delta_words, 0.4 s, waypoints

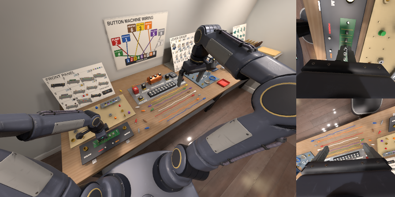R 222 349 424, 0 100 0, -95 0 -31, 110. L -274 636 232, 0 100 0, -53 0 85, 11. Base. Camera 704, 0 75 66, 100 0 0

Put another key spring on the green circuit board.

R right 0 tipaway 0 L down 10 open 10 B500500500
